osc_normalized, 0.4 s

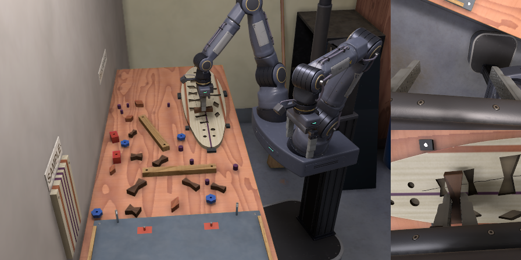R 368 -252 81, 1 0 -100, -19 -98 0, 13. L 299 434 309, 0 0 -100, 0 -100 0, 110. Base. Camera 945 1376 1080, -26 -80 -54, -95 33 -2

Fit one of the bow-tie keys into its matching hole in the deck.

[-0.246, -0.527, -0.005, 0.001, 0.001, -0.105, 1.00, 0.000, -0.003, 0.001, 0.000, 0.000, 0.000, -1.00, 0.000, 0.000, 0.000]
